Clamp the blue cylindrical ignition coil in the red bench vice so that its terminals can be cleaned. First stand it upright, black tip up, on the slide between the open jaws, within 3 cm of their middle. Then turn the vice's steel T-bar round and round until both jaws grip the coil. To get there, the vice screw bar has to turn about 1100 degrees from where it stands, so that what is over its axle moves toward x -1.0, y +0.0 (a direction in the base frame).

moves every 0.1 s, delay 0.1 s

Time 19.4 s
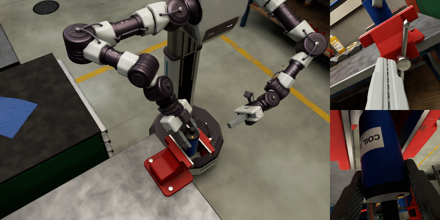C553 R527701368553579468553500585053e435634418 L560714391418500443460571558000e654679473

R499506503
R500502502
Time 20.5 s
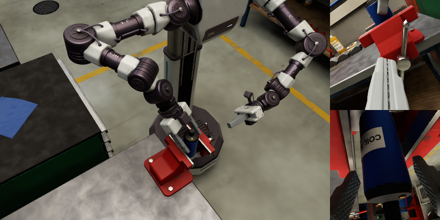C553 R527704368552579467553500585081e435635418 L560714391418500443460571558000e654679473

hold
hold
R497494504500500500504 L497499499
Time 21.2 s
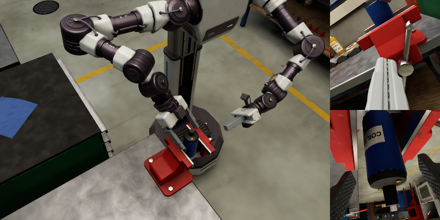C553 R522697371552579467553500585092e433629423 L555714387418500443460571558000e651680470

R461470526e484469554 L476499486
R458477529500499500505e487472560 L480499489500500500500
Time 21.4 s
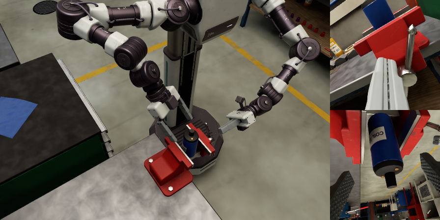C553 R512689377552579467553500585098e427619438 L548714383418500443460571558000e644682465

R457482529e491477561 L484499492
R462486526500500500500e494485554 L487499493
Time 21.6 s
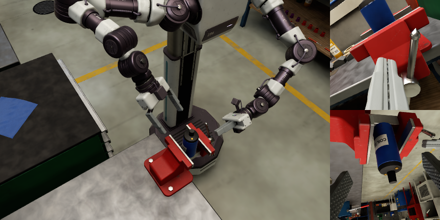C553 R506686381552579467553500585102e426616445 L545714381418500443460571558000e642682464

R471490520 L488498494
R482494513 L492499496
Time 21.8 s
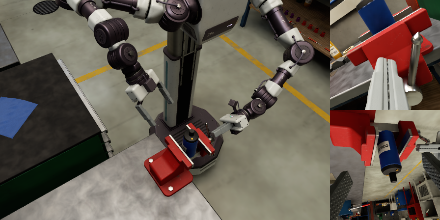C553 R498683386552579467553500585102e425612457 L543714380418500443460571558000e640683462

R492497506 L496499498
hold
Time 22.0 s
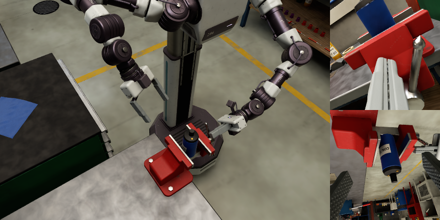C553 R495682388552579467553500585102e425611464 L541714379418500443460571558000e637683461

L501499501
hold
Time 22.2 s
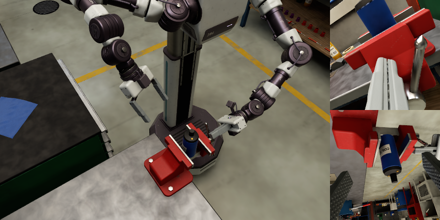C553 R495682388552579467553500585102e425611464 L541714379418500443460571558000e637683461

L499499504
L495499509
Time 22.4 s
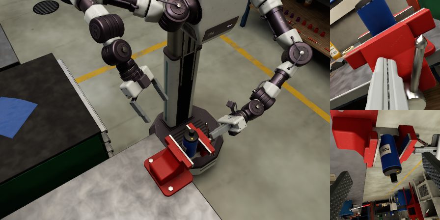C553 R495682388552579467553500585102e425611464 L541714379418500443460571558000e638683461

L490500516
L487504521
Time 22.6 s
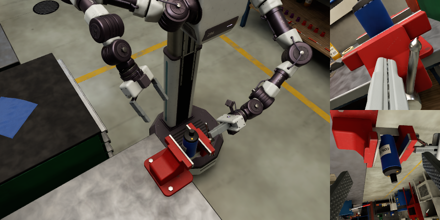C553 R495682388552579467553500585102e425611464 L540714381418500443460571558000e638683461

L485510524
R500499502 L483520526
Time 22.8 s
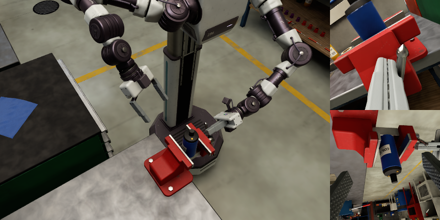C553 R495682388552579467553500585102e425611464 L538715384418500442459571558000e638684462

L484529524
L489539517
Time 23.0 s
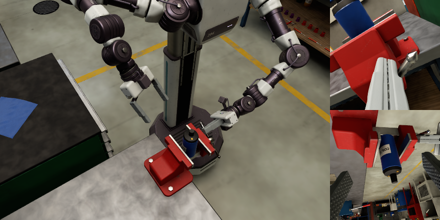C553 R495682388552579468553500585102e425611464 L534720388418499442459571557000e636689464

L495547507
L506545491
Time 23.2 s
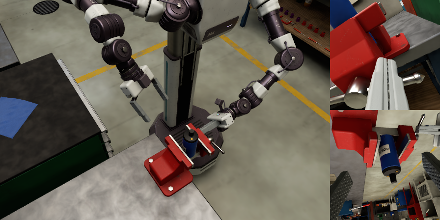C553 R495682388552579467553500585102e425611464 L533727390418500443460571558000e634692465

L516536476
L524522466
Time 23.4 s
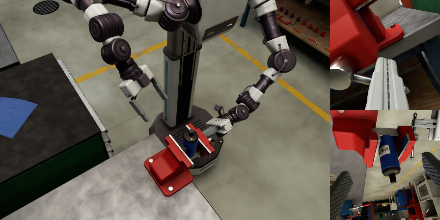C553 R494682389552579467553500585102e425611464 L535736387417499444460571558000e626699467

L528509461
L527489462
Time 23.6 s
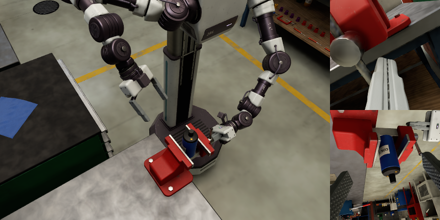C553 R494682388552579467553500585102e425611464 L539738379417500444460571558000e622699465

R501499501 L523473468
L515459480
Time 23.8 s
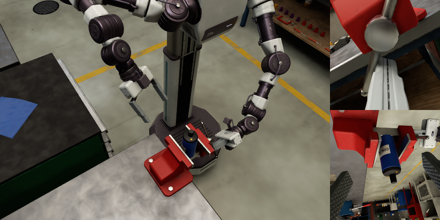C553 R495682388552579468553500585102e425611464 L542736375417500444461570559000e622698464

L509450490
R501498502 L497450506
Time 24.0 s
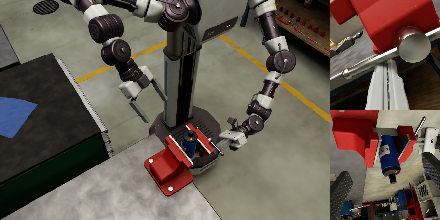C553 R494682388552579468553500585102e425611464 L545729371417501444461570559000e625693462

L487459521
R500499502 L478472533
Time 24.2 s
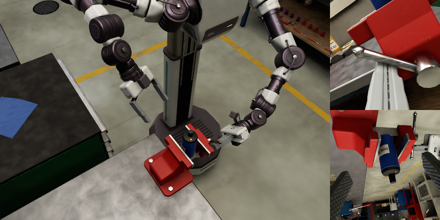C553 R495682388552579468553500585102e425611464 L544720372418502443460571559000e632687460

L471484540e507497502
L470505541
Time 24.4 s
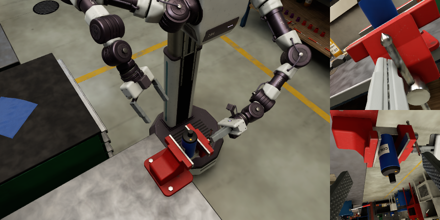C553 R495682387552579468553500585102e425611464 L540716378419501442460571558000e636684461

L474522536
L483537524
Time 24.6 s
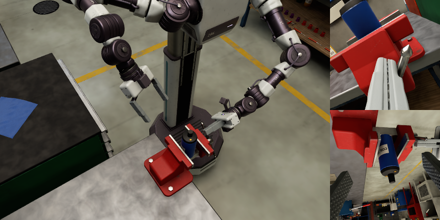C553 R495682388552579467553500585102e425611465 L534718386419500442459571557000e635687463

L489547515
L500548499
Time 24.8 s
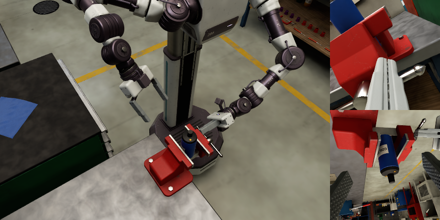C553 R495682388552579467553500585102e425611464 L532726389418499443459571557000e631693465

L510543485
L519530472
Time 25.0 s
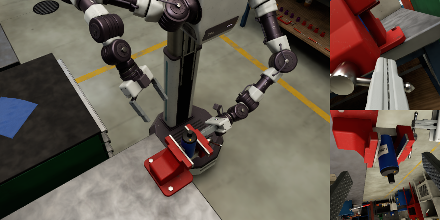C553 R495682388552579467553500585102e425611464 L533734387417499444460571558000e626698466

R501500500 L525519464
L528499460
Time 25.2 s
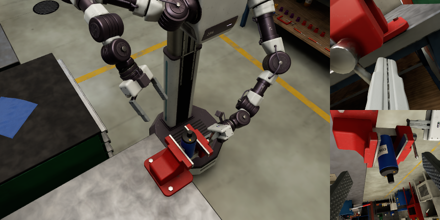C553 R494682389552579467553500585102e425611464 L535737383417499444460571558000e624699466

R501499500 L527483463
L520466474
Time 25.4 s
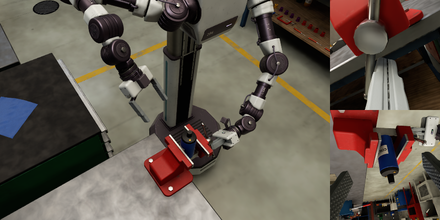C553 R494682388552579467553500585102e425611464 L541736374417500444461570559000e620697463

L513455484
L503450499
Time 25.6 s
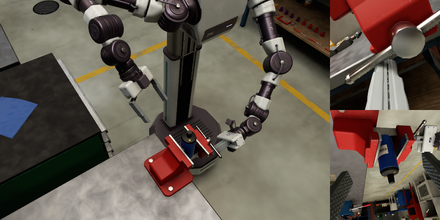C553 R494682388552579468553500585102e425611464 L543731371417501444461570559000e622695461

R501499503 L492454514
L481467529
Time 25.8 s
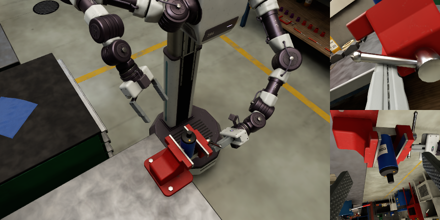C553 R495682388552579468553500585102e425611464 L543720371418502443460571559000e632686459

L475476537
R499498504 L471496542
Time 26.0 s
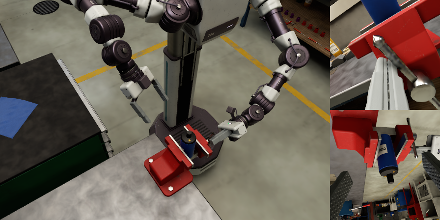C553 R495682387552579468553500585102e425611465 L539715377418501442460571558000e635683460

L472513540
R500499501 L478532530
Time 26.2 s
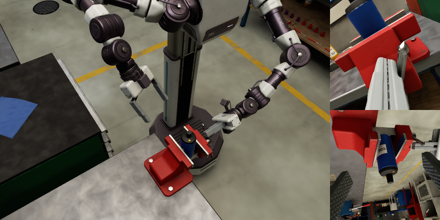C553 R495682388552579467553500585102e425611465 L535716383418500442460571558000e636684461

L485542519
L494549506
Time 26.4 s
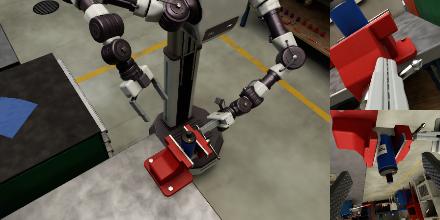C553 R495682388552579467553500585102e425611464 L532721387418499442459571557000e634689463

R500500501 L504548493
L515537478
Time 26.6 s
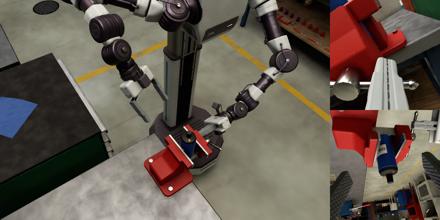C553 R495682388552579467553500585102e425611464 L531732387418499443460571558000e626697465

L523526468
R501499500 L528510462
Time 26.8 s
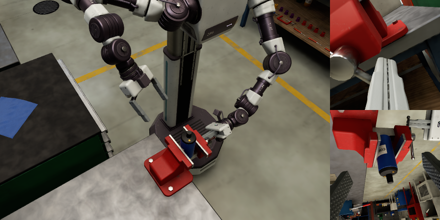C553 R495682389552579467553500585102e425611464 L533736383417499444460571558000e624698466

L529493461
R501499500 L524475468
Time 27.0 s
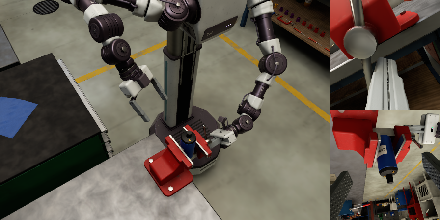C553 R494682388552579467553500585102e425611464 L539737374417500444460571559000e619698463

L517462478
L509452491
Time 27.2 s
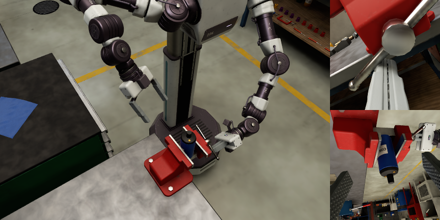C553 R494682388552579468553500585102e425611464 L542731370417501444461570559000e622693460

L498450505
L486462522
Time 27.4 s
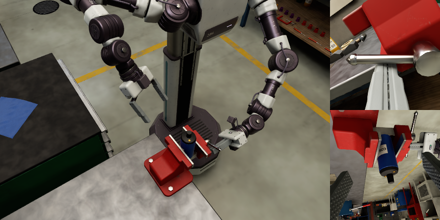C553 R495682388552579468553500585102e425611464 L543723369418501443460571559000e626690459

R500499503 L478471532
L471488540e507497502
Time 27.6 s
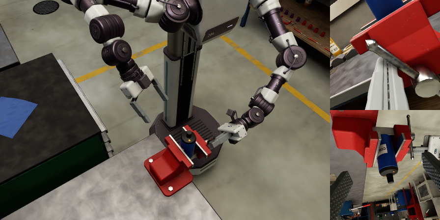C553 R495682388552579468553500585102e425611464 L539716374418501442460571558000e634684459

L470503542e498508504
L475519535e490518507
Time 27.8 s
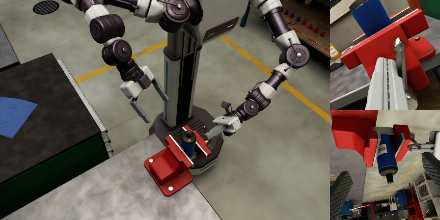C553 R495682388552579467553500585102e425611465 L534716382418500442460571558000e634685460

L482527525e486523508
L488530517e485521507
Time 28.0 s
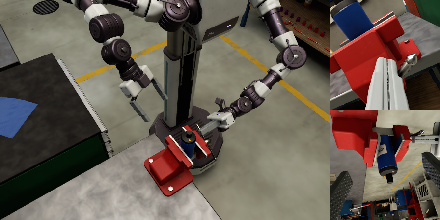C553 R495682388552579467553500585102e425611464 L530720386418500442459571557000e632688462

L493527511
R500499501 L498524504
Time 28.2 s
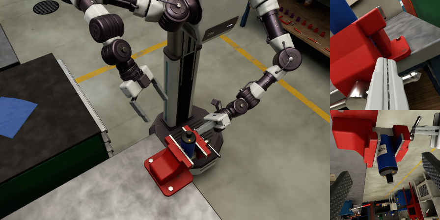C553 R495682388552579467553500585102e425611464 L529724388418500443460571558000e631691462

L501522500
L503522497
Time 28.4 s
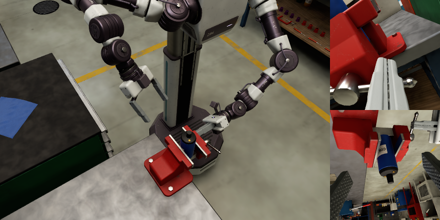C553 R495682388552579467553500585102e425611464 L528728388418500443460571558000e629693463

L505520495
L506518493
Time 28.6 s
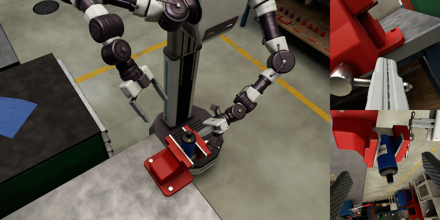C553 R495682388552579467553500585102e425611464 L529732387418500443460571558000e626695464

L507516491
L508514490
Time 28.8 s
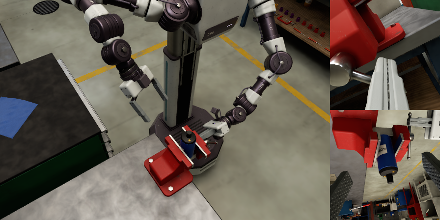C553 R495682388552579467553500585102e425611464 L530735386418499443460571558000e624697465

L509512489
L510510488
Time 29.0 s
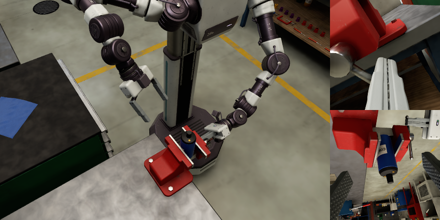C553 R495682388552579467553500585102e425611464 L531737384417499444460571558000e622698465

L511510487
L510509489
